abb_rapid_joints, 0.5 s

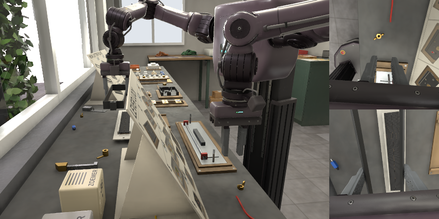R joints 120 45 -123 100 -75 18 74, 502 -252 959, 1 0 -100, -92 39 -1, 70. L joints 118 67 -124 122 -77 5 30, 391 291 910, 0 0 -100, 92 -39 0, 27. Torso joints 701. Base. Camera 807 706 1191, -46 -84 -30, -88 48 -1
T_ROB_R: MoveAbsJ [119.6,45.0,-123.1,99.5,-75.0,17.7,74.1], vmax, fine, tool0;
T_ROB_R: g_MoveTo 70.2;
T_ROB_L: MoveAbsJ [118.3,66.9,-124.2,122.4,-77.4,4.6,29.8], vmax, fine, tool0;
T_ROB_L: g_MoveTo 26.7;
Set_torso [700.6];
Set_base [0.0,0.0,0.0];

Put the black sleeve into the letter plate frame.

T_ROB_R: MoveAbsJ [122.8,48.0,-117.9,129.4,-74.5,14.7,100.8], vmax, fine, tool0;
T_ROB_R: g_MoveTo 62.1;
T_ROB_L: MoveAbsJ [118.1,66.7,-124.3,122.1,-77.3,4.6,29.7], vmax, fine, tool0;
